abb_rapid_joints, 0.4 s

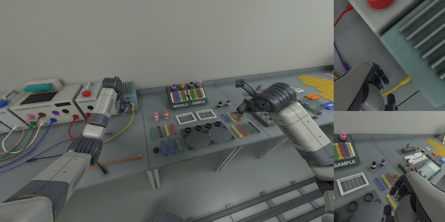R joints 34 55 -17 123 39 -101 77, 531 -342 196, 19 21 -96, 74 -67 0, 13, tips 17 28 106, 17 66 108, 6 44 74, -10 40 66, -22 39 60. L joints 52 15 -16 66 23 -107 110, 688 243 79, 23 -60 -77, 9 -77 63, 12, tips 17 -28 106, 17 -67 108, 7 -44 74, -10 -40 66, -21 -39 60. Torso joints 713. Base. Head 0 43. Camera 133 0 580, 73 0 -68, 0 -100 0
T_ROB_R: MoveAbsJ [34.4,54.6,-16.9,122.7,38.6,-101.3,77.2], vmax, fine, tool0;
T_ROB_R: g_MoveTo 12.5;
T_ROB_R: Set_thumb [17.0,27.5,106.3];
T_ROB_R: Set_index [17.3,66.4,107.9];
T_ROB_R: Set_middle [6.5,43.7,74.2];
T_ROB_R: Set_ring [-10.1,40.2,65.9];
T_ROB_R: Set_little [-21.7,38.8,59.7];
T_ROB_L: MoveAbsJ [52.0,15.4,-15.5,66.3,23.5,-106.9,110.3], vmax, fine, tool0;
T_ROB_L: g_MoveTo 12.3;
T_ROB_L: Set_thumb [17.5,-27.8,106.0];
T_ROB_L: Set_index [17.3,-66.6,107.9];
T_ROB_L: Set_middle [6.5,-43.6,74.0];
T_ROB_L: Set_ring [-9.7,-40.1,65.7];
T_ROB_L: Set_little [-21.4,-38.9,59.5];
Set_torso [713.0];
Set_base [0.0,0.0,0.0];
Set_head [0.0,43.0];

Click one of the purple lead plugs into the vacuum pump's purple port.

T_ROB_R: Set_thumb [16.6,27.4,105.7];
T_ROB_R: Set_index [17.3,66.4,107.0];
T_ROB_R: Set_middle [6.5,43.8,74.4];
T_ROB_R: Set_ring [-10.2,40.3,65.8];
T_ROB_R: Set_little [-21.4,38.8,59.8];
T_ROB_L: MoveAbsJ [50.3,19.2,-20.2,76.0,24.7,-110.1,98.1], vmax, fine, tool0;
T_ROB_L: Set_thumb [17.5,-27.1,105.7];
T_ROB_L: Set_index [17.4,-66.6,108.2];
T_ROB_L: Set_middle [6.5,-43.9,73.6];
T_ROB_L: Set_little [-21.2,-38.8,59.6];
